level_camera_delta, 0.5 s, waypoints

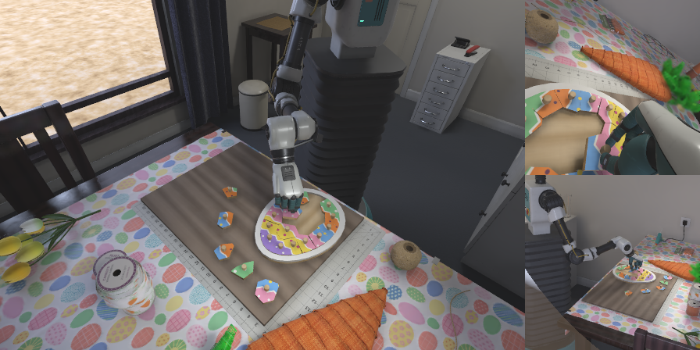R 86 644 572, 1 100 0, 20 0 -98, 2, tips 15 34 124, 16 57 126, 7 44 69, -10 41 62, -22 40 56. Base. Camera 723, 0 67 74, 100 0 0

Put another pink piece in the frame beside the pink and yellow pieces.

R502516497500503501498t500504499i500496499m500500500r500500500l500500500 B500500500
